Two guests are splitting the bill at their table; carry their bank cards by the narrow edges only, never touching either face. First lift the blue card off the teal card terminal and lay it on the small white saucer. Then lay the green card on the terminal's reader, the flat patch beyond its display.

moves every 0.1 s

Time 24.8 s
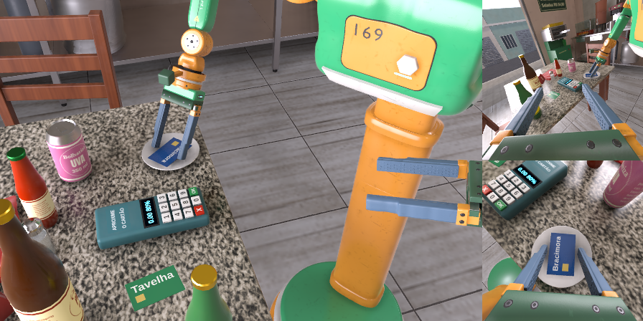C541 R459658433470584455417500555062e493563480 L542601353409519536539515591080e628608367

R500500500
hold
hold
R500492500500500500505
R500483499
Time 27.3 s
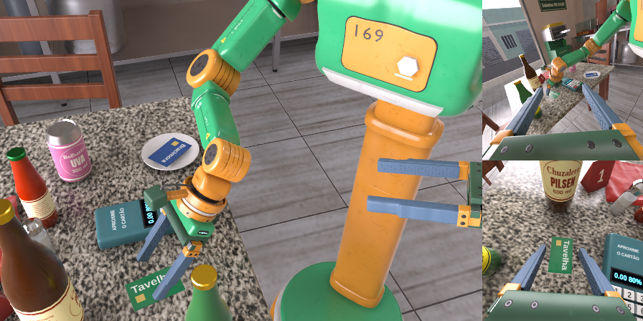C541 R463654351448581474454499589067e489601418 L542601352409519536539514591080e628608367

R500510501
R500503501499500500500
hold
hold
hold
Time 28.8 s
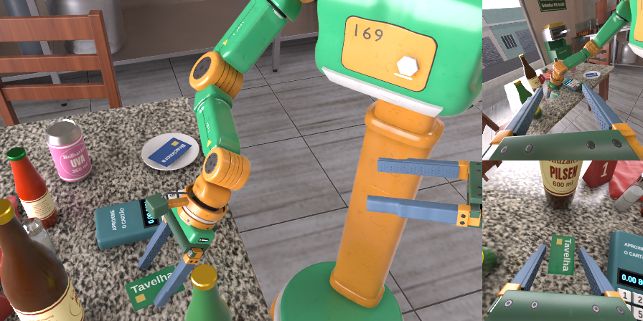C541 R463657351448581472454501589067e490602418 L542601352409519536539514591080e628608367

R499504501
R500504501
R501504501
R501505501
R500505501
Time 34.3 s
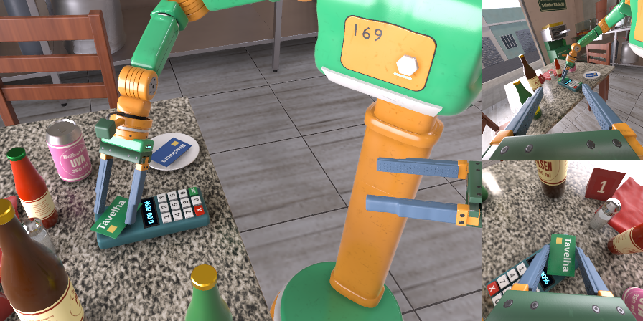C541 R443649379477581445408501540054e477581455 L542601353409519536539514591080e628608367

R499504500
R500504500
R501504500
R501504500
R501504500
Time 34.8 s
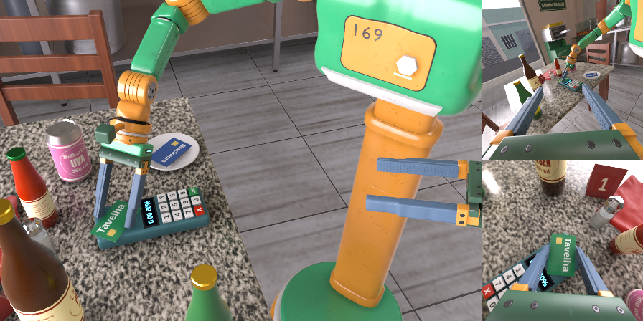C541 R442651379477581445408501540054e477582454 L542601353409519536539514591080e628608367

R501500500
hold
hold
R501500501
hold
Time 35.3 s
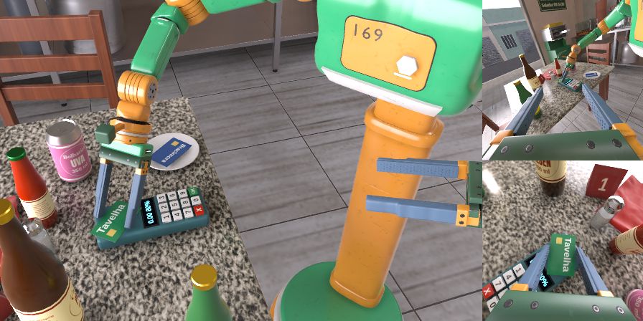C541 R443651379477581445408501540054e477582454 L542601353409519536539514591080e628608367

hold
R501500501500500500510
hold
R501499501
R501499500
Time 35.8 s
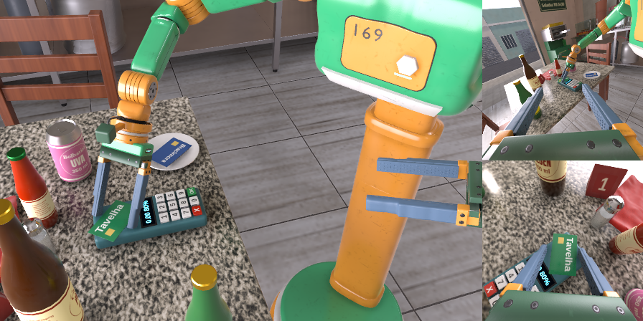C541 R443651379477581445408501540064e477582454 L542601353409519536539514591080e628608367

hold
R501495500
R501487501
R503476504
R508467509
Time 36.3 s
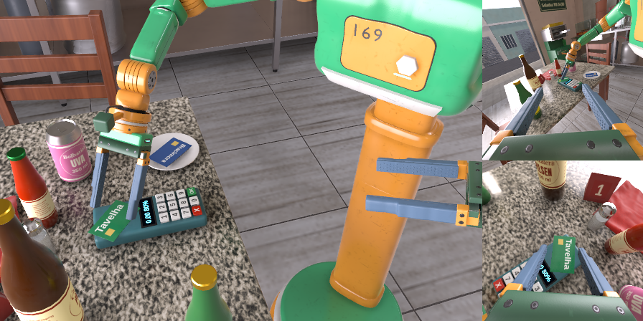C541 R443644380477581445408501540064e477579456 L542601353409519536539514591080e628608367

R513461515
R518460521
R519466521
R517473518
R512483512500500499500
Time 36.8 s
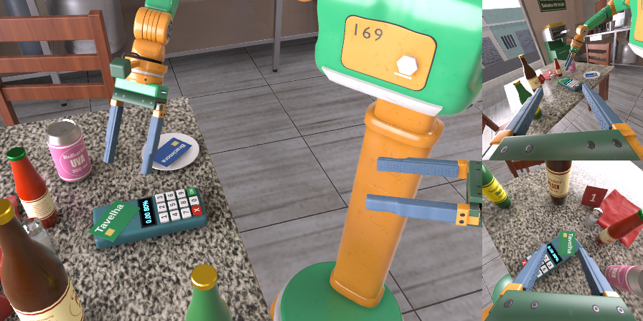C541 R451627390477580445408500540064e480563467 L542601353409519536539514591080e628608367

hold
R502499501
hold
hold
hold
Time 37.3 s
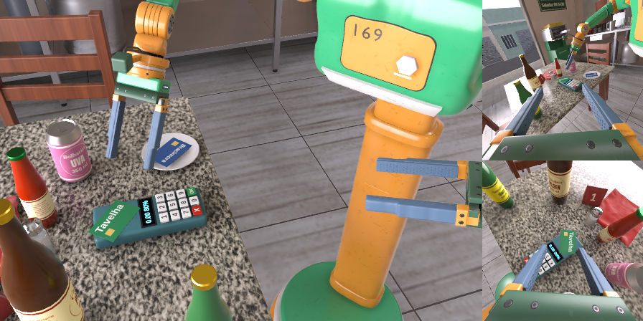C541 R452626390478581445408501540064e481560468 L542601353409519536539514591080e628608367

hold
hold
hold
hold
hold
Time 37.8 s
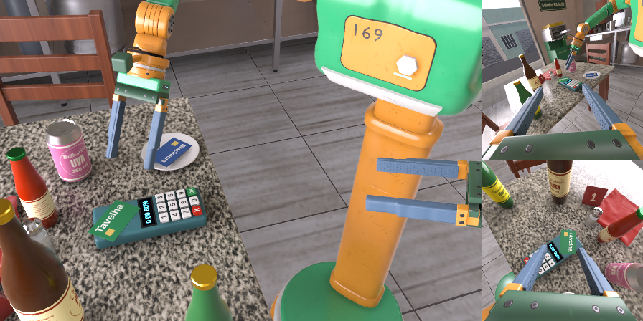C541 R452626390478581445408501540064e481560468 L542601353409519536539514591080e628608367

hold
hold
hold
hold
hold
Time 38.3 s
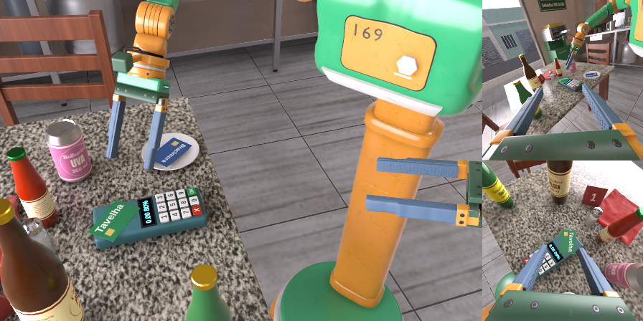C541 R452626390478581445408501540064e481560468 L542601353409519536539514591080e628608367

done
